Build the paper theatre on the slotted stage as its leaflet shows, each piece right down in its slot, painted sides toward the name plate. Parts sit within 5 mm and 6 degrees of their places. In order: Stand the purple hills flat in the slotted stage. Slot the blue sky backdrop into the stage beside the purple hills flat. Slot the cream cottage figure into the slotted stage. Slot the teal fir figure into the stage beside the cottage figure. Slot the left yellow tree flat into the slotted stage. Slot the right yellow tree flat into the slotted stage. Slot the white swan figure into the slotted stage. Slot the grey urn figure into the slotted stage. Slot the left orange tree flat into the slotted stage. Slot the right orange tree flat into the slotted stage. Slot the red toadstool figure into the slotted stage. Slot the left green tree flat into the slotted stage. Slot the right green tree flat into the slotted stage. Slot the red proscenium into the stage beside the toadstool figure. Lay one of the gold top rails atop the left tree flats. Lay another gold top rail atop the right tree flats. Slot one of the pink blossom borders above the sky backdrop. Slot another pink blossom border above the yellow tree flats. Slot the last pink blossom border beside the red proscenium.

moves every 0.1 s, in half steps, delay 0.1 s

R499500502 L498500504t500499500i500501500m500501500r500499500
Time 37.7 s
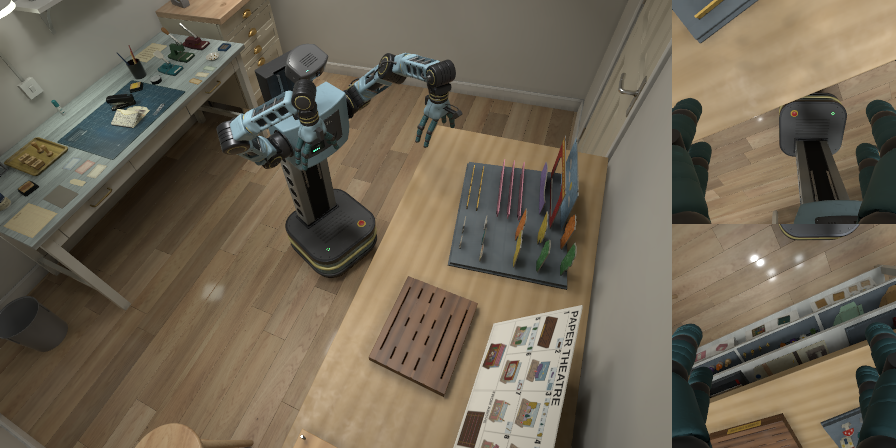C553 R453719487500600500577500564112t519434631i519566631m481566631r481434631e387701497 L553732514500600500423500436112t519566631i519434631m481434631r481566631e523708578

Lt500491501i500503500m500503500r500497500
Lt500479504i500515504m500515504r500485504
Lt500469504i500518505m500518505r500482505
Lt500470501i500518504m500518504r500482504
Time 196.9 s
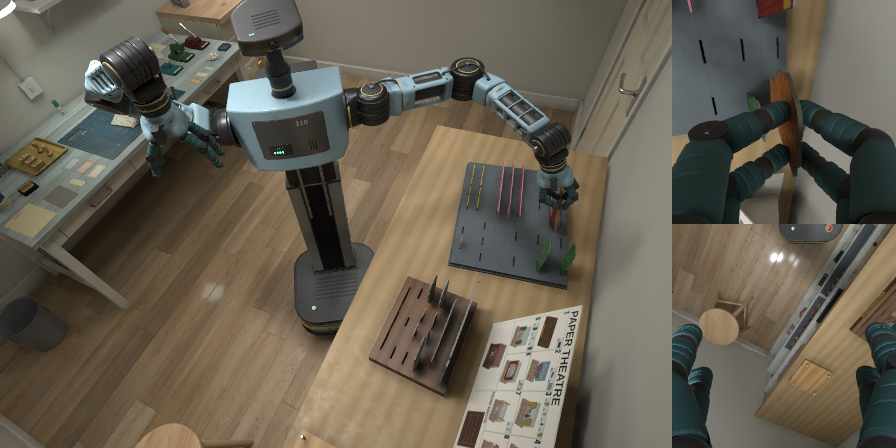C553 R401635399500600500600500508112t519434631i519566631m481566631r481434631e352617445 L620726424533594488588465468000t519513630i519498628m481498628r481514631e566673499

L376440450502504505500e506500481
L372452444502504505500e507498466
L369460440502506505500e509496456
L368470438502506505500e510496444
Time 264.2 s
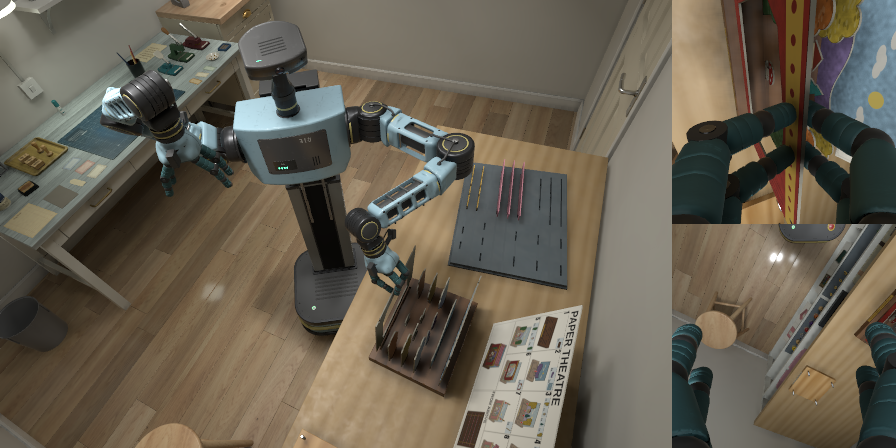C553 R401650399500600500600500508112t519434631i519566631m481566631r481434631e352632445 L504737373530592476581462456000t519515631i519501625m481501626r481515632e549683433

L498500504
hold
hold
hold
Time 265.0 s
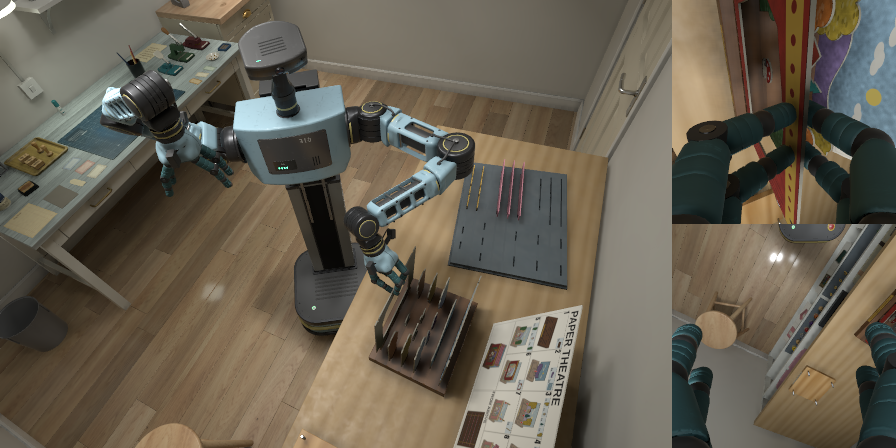C553 R401650399500600500600500508112t519434631i519566631m481566631r481434631e352632445 L504738374531591473581460456000t519515631i519501625m481501626r481515632e549683433

L499512502
L501512503
L505510509
L507506514
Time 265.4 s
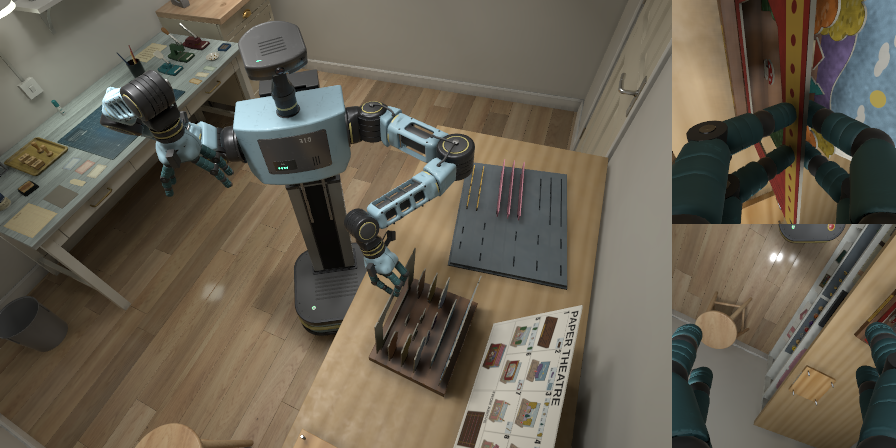C553 R401650399500600500600500508112t519434631i519566631m481566631r481434631e352632445 L504740374531591473581460456000t519515631i519501625m481501626r481515632e549684433

L506502511502500501500
L502502505503500499500
L498502499
L497506497505500498500
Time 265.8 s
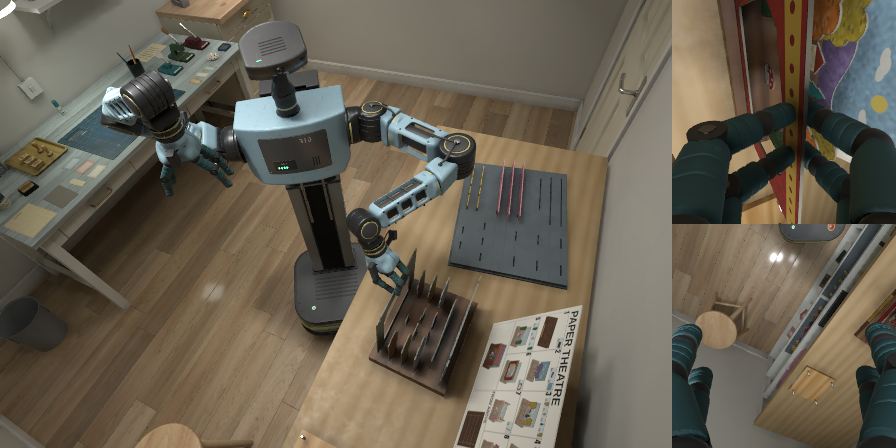C553 R401650399500600500600500508112t519434631i519566631m481566631r481434631e352632445 L505741375530591473581460456000t519515631i519501625m481501626r481516632e550685434

L498508495505500498500
L498508495505500498500
L496508494
L496510494503500499500
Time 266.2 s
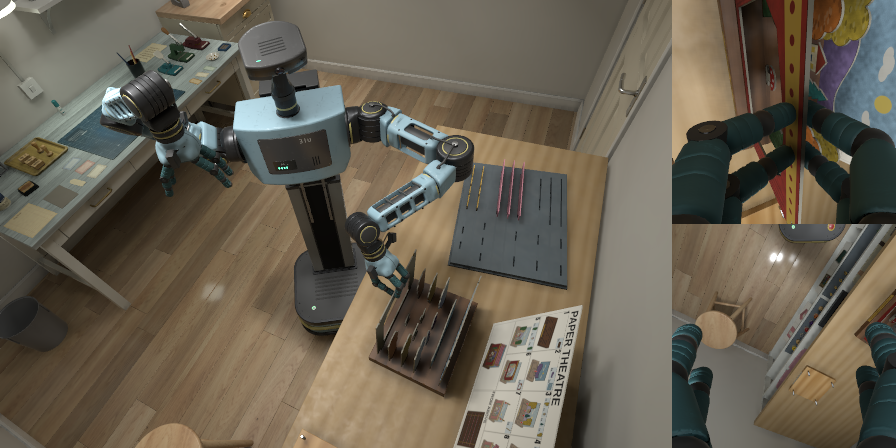C553 R401650399500600500600500508112t519434631i519566631m481566631r481434631e352632445 L505742374531592476580461455000t519515631i519501625m481501626r481516632e549685433

L498510495
L498510495
hold
hold
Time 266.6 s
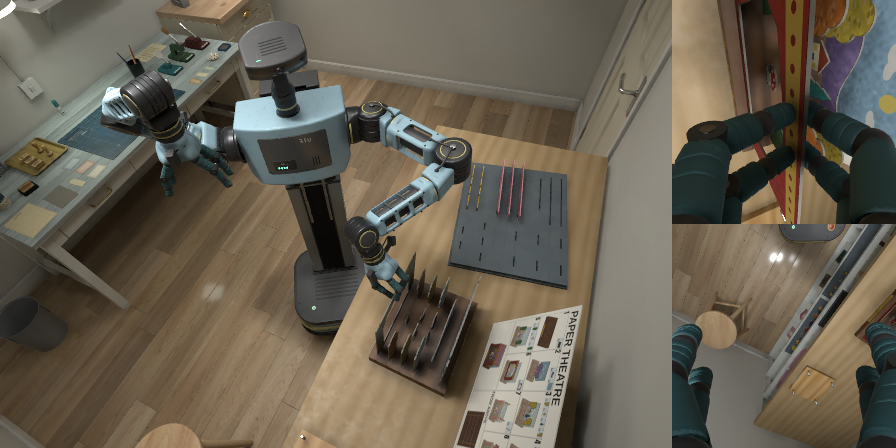C553 R401650399500600500600500508112t519434631i519566631m481566631r481434631e352632445 L504744372532592477580461454000t519515631i519501625m481501626r481516632e547686431

hold
hold
hold
Lt500506500i500493503m500493503r500504500
Lt500505499r500503499
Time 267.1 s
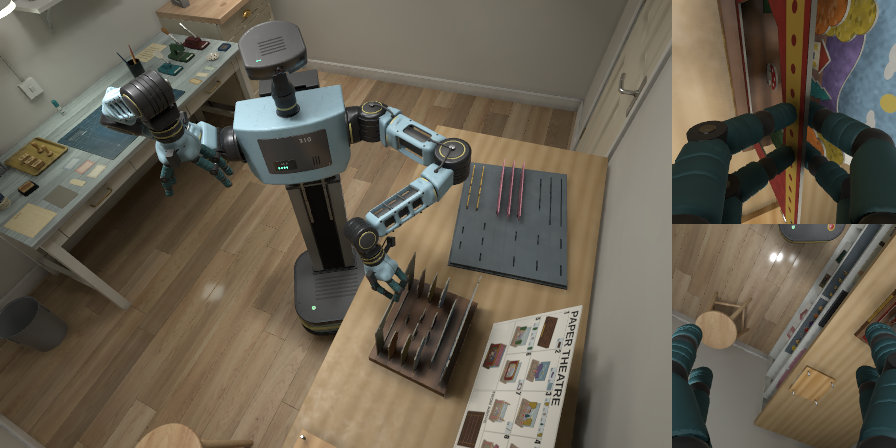C553 R401650399500600500600500508112t519434631i519566631m481566631r481434631e352632445 L504744372532592477580461454000t519515631i519501625m481501626r481516632e547686431

Lr500503499
Lt500504500i500493503m500493503r500504500
Lt500502501i500493503m500494502r500503500
Li500493503m500495501
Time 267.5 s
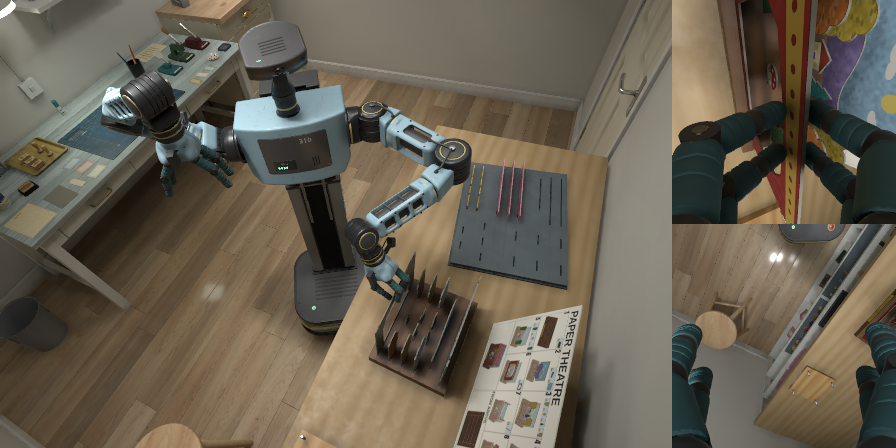C553 R401650399500600500600500508112t519434631i519566631m481566631r481434631e352632445 L504744372532592477580461454011t519521630i519493628m481493630r481520631e547686431

Li500493503m500496501
Lm500496501
L499500502i500497501m500496501
Lm500496500
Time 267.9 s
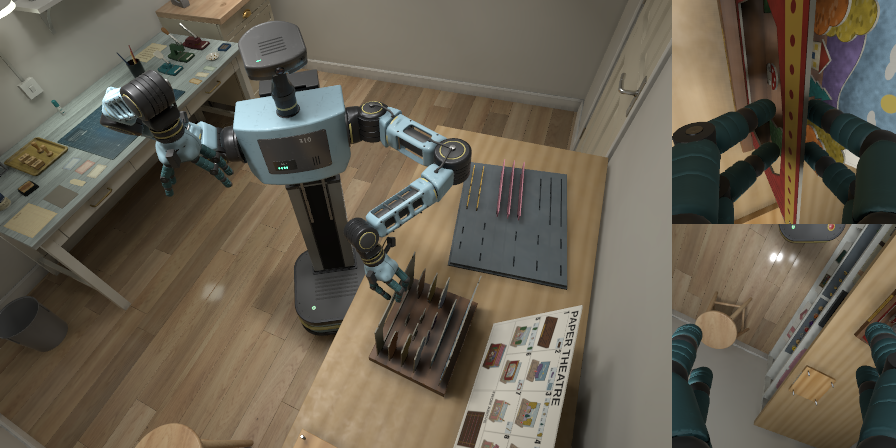C553 R401650399500600500600500508112t519434631i519566631m481566631r481434631e352632445 L504744372532592477580461454019t519521631i519486631m481489631r481521631e547686431

Lm500497500
hold
hold
L501486503
L501470503
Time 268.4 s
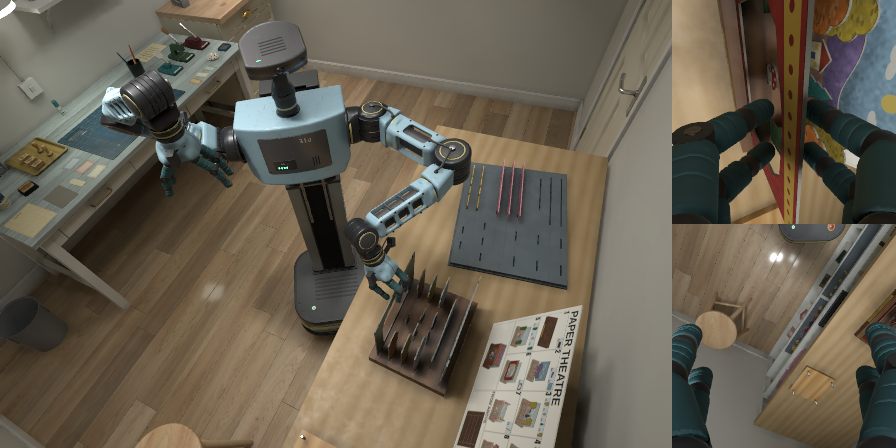C553 R401650399500600500600500508112t519434631i519566631m481566631r481434631e352632445 L504744372532592477580461454020t519521631i519485631m481485631r481521631e547686431

L502448505502500501500
L508434512
L525430529503500503500
L546434551503500503500
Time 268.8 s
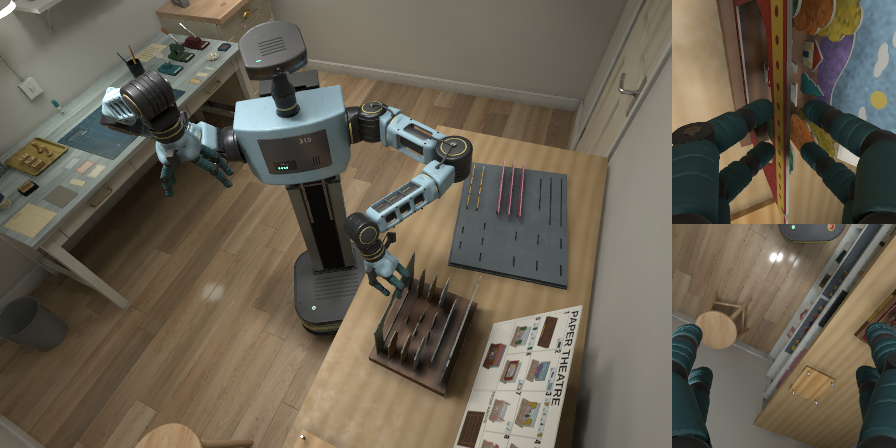C553 R401650399500600500600500508112t519434631i519566631m481566631r481434631e352632445 L505738373532592477580461454020t519521631i519485631m481485631r481521631e548684432

L569448574504500506500
L589464590506500507500
L600486599506498507500
L603502602508498507500
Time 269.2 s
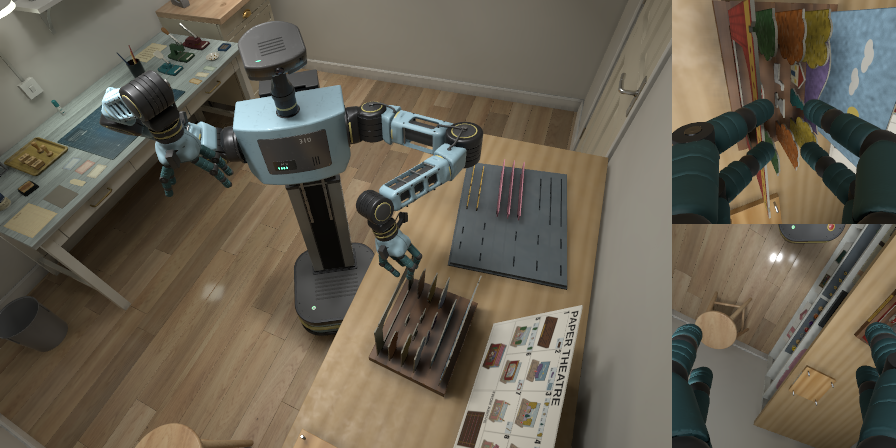C553 R400650399500600500600500508112t519434631i519566631m481566631r481434631e352632445 L514729382529593479581465453020t519521631i519485631m481485631r481521631e557682443

L601516602508498507500
L599524601508498507500
L589524594506498507500
L578522585507498505500
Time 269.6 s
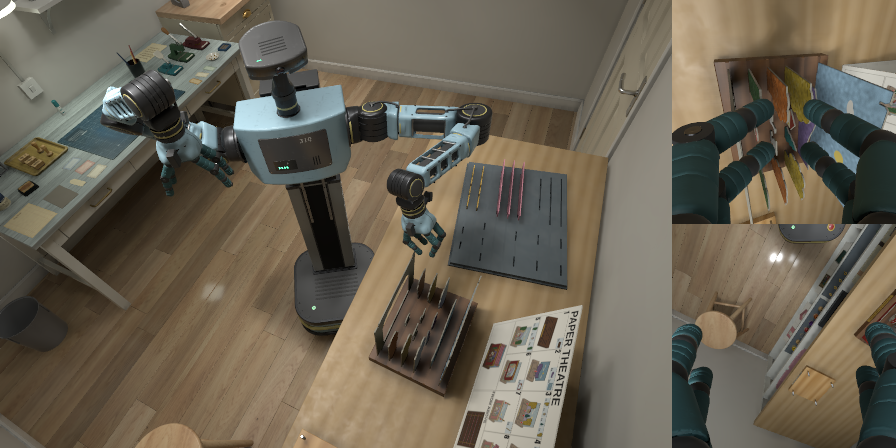C553 R401650399500600500600500508112t519434631i519566631m481566631r481434631e352632445 L531730398524595482583470453020t519521631i519485631m481485631r481521631e567685466

L562516570
L545512553504500502500
L528506533
hold
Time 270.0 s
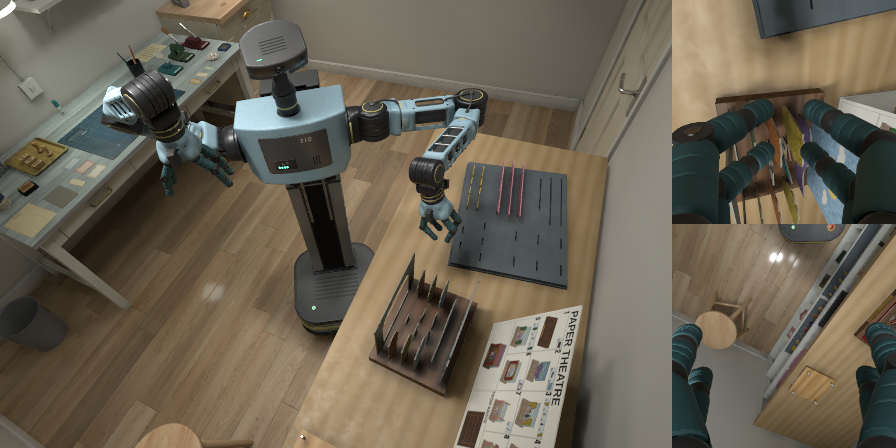C553 R401650399500600500600500508112t519434631i519566631m481566631r481434631e352632445 L542733410522596484584473453020t519521631i519485631m481485631r481521631e569688485

hold
hold
hold
hold
B501496503
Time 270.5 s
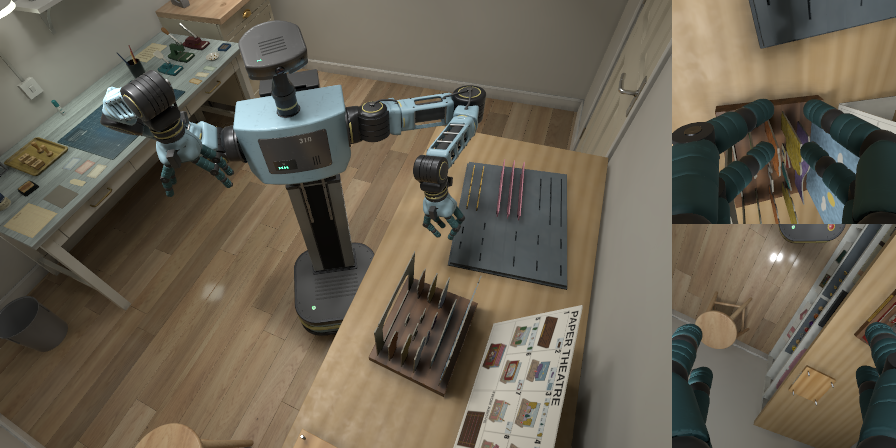C553 R401650399500600500600500508112t519434631i519566631m481566631r481434631e352632445 L544734412522596485584473452020t519521631i519485631m481485631r481521631e568688488

B505486510
B511472520
B517459528
B520451534
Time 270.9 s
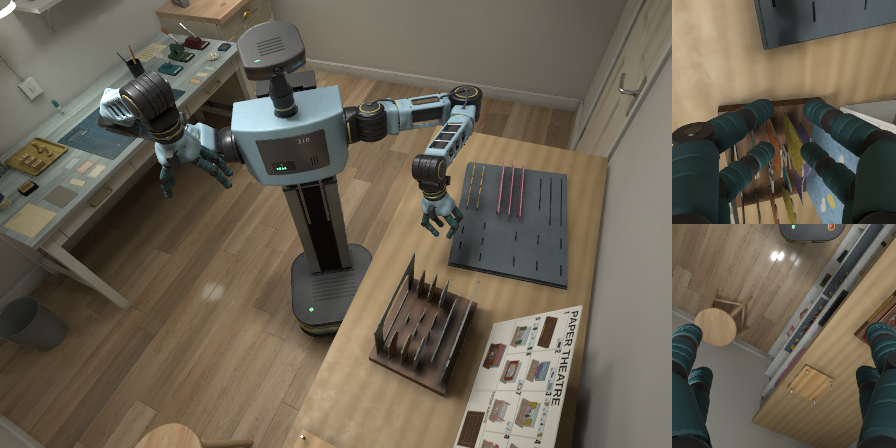C553 R400649396499600500599501511112t519434631i519566631m481566631r481434631e348633439 L542734414522596485585474455020t519521631i519485631m481485631r481521631e563688488

B521449536
B520452534
B517459529
B511472520
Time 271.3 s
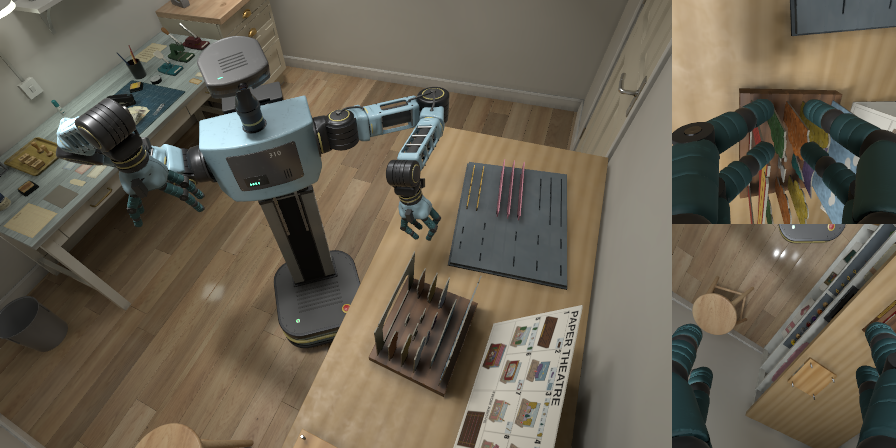C553 R386650379501600500598499521112t519434631i519566631m481566631r481434631e334632419 L527733412524596488589473464020t519521631i519485631m481485631r481521631e542688490

B505487510
hold
hold
hold
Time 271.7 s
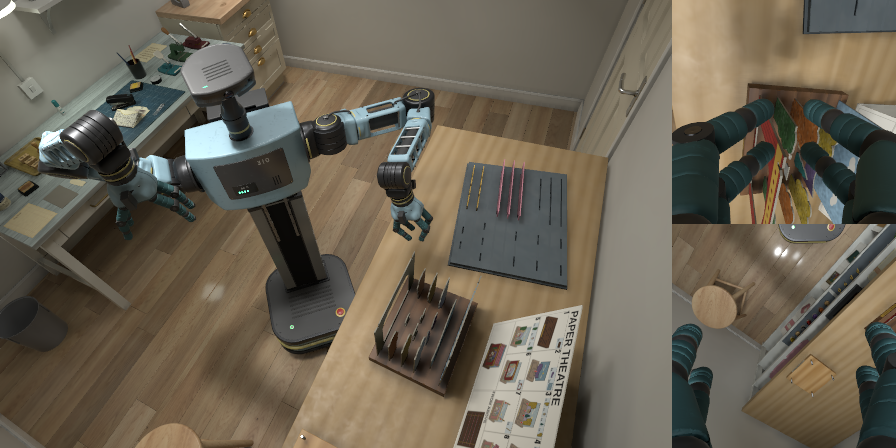C553 R384650374500600500597500525112t519434631i519566631m481566631r481434631e329632412 L523734412524596489591473467020t519521631i519485631m481485631r481521631e535688492

hold
hold
hold
hold
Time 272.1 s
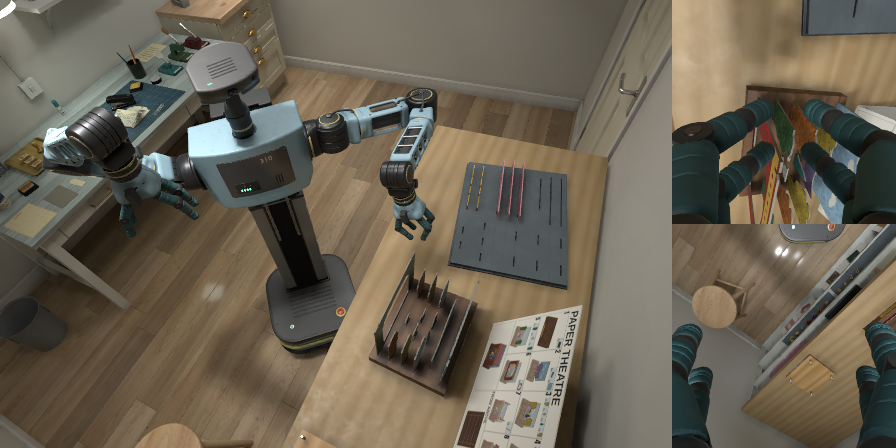C553 R385650375500600500597500525112t519434631i519566631m481566631r481434631e330632412 L524734413524596489591473467020t519521631i519485631m481485631r481521631e535688491

hold
hold
hold
hold
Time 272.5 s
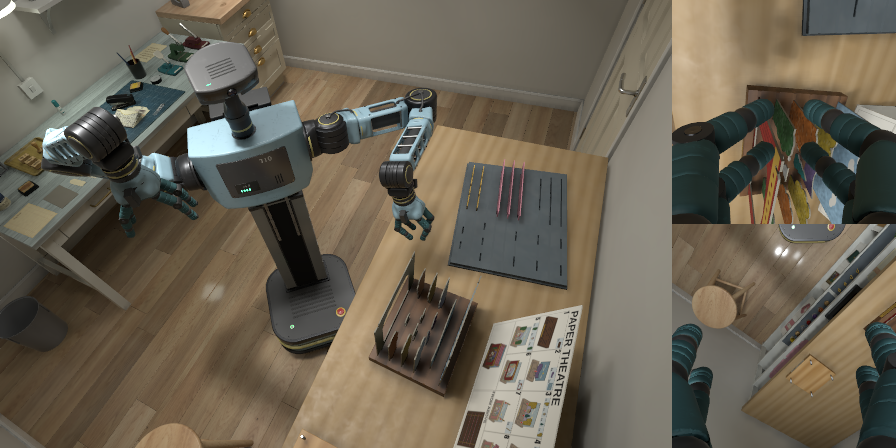C553 R385650375500600500597500525112t519434631i519566631m481566631r481434631e329632412 L524734413524596488591473467020t519521631i519485631m481485631r481521631e535688491

L511502511t500496500r500496500
L530506523t500495500r500494500
L551512540501500503500t500497500r500497500
L569518554t500496499i500506498m500506498r500493498
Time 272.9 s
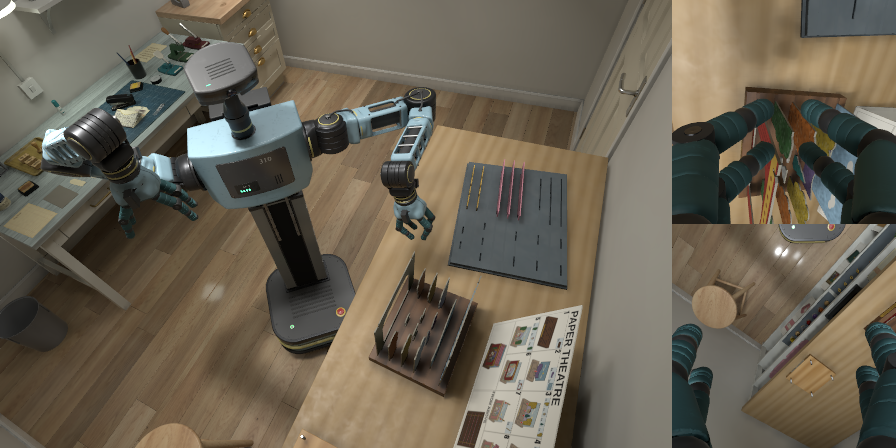C553 R385650375500600500597500525112t519434631i519566631m481566631r481434631e329632412 L526734414524596489591473467017t519518631i519485631m481485631r481519631e535688493

L582524570502500505500t500498500i500499500m500499500r500498500
L588530585502498505500i500499500m500499500r500499500e454510587
L585534599504498506500e447512589
L579540610504498506500
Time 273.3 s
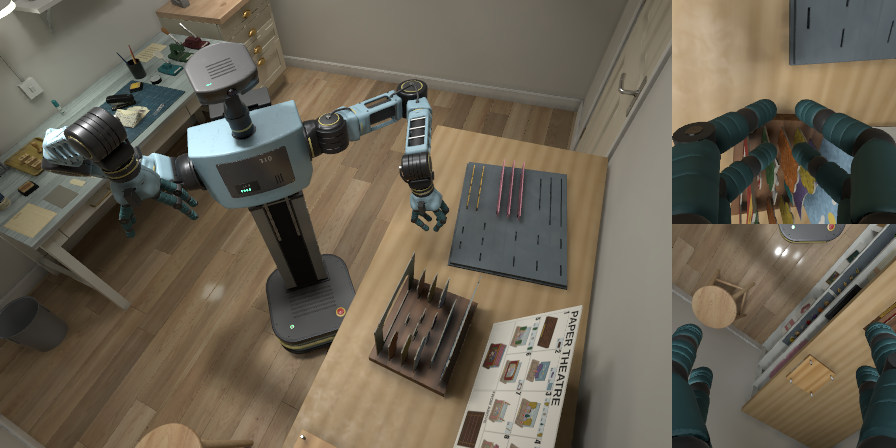C553 R385650375500600500597500525112t519434631i519566631m481566631r481434631e329632412 L538738424521597489591477467013t519515631i519486631m481486631r481515631e529689506

L572542615503500508500
L569544618505500509500
L569544618505498509500
L569544618505498509500e454504544
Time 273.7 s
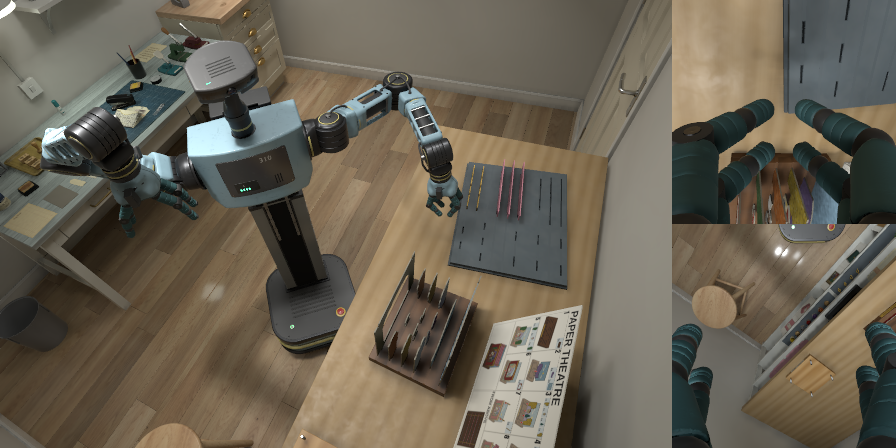C553 R385650375500600500597500525112t519434631i519566631m481566631r481434631e329632412 L551745442516598491593482467014t519515631i519485631m481485631r481515631e519690520

L567546618505498509500e459504537
L567546618505498509500e467508528
L567546618505498509500e477502519
L567548618506500507500e487502510
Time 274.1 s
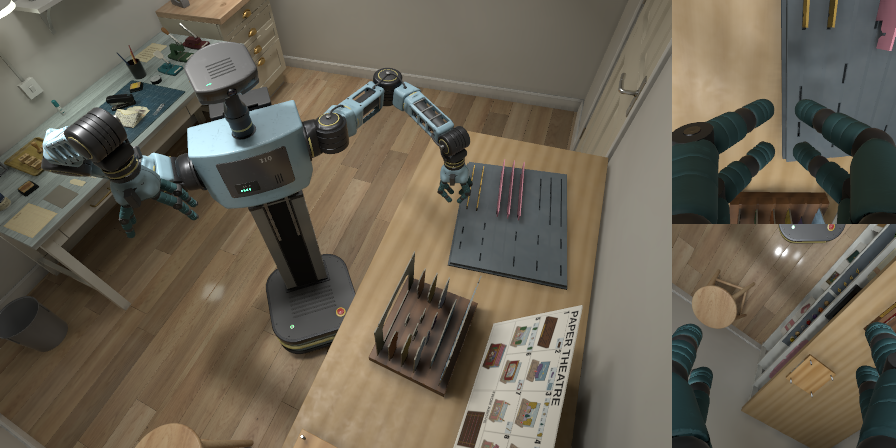C553 R385650375500600500597500525112t519434631i519566631m481566631r481434631e330632412 L563753461511599494594488467014t519515631i519485631m481485631r481515631e513691526

L566548615506500507500e494506504
L566550615506500507500e503508497
L566552615506498507500e507514492
L564554612506498507500
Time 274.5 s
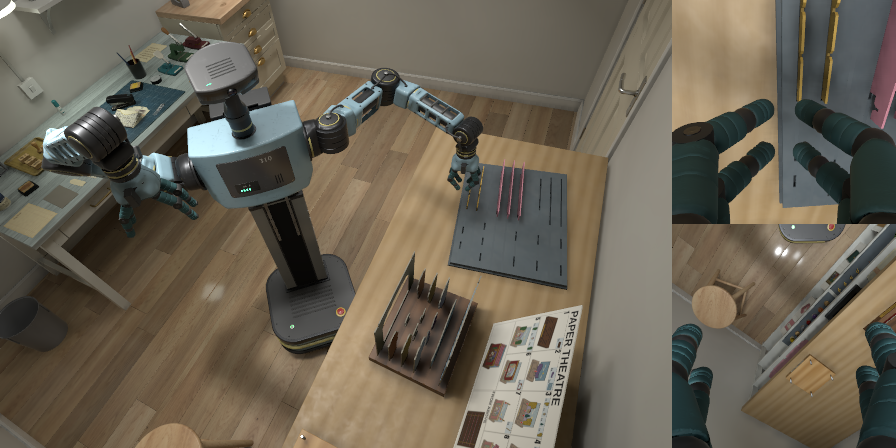C553 R385650375500600500597500525112t519434631i519566631m481566631r481434631e330632412 L574761480505600496594494467014t519515631i519485631m481485631r481515631e511692527

L562554607
L557552599505500504500
L547550582
L536544564504500502500
